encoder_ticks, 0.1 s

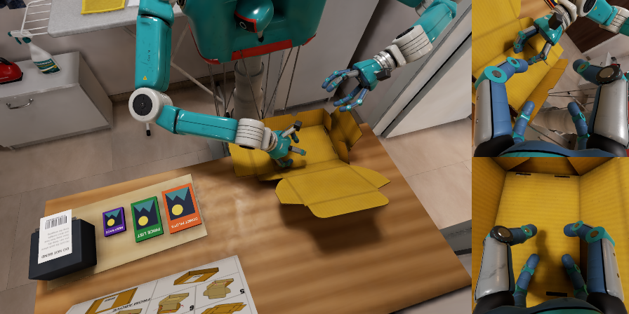R joints 46 31 -52 92 -100 57 -83, 451 -11 30, 3 71 -71, 70 -52 -49, 51, tips 0 -32 123, 32 0 123, 0 33 123, -32 0 123. L joints 48 63 -48 119 -71 46 -40, 396 109 180, 4 -83 -55, 0 -55 83, 76, tips 0 46 123, 46 0 123, 0 -43 123, -46 0 123. Torso joints 481. Base. Camera 781 -302 708, -47 14 -87, 30 95 -1
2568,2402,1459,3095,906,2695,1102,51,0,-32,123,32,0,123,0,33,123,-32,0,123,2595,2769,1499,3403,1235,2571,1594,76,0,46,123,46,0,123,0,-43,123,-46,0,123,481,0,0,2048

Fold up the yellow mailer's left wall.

2549,2473,1498,3211,912,2698,1176,86,0,-45,123,45,0,123,0,57,122,-80,0,116,2691,2675,1440,3332,1158,2646,1534,53,0,35,123,34,0,123,0,-32,123,-34,0,123,481,0,0,2048
